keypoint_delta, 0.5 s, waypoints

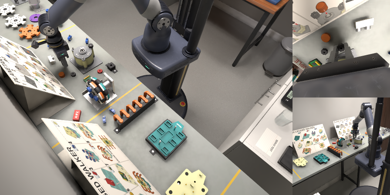R -367 762 678, 0 100 0, -57 0 82, 22. Base. Camera 1669, 5 84 54, 100 -6 0

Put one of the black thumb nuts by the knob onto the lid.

R508453512496499534504500464 B500500500
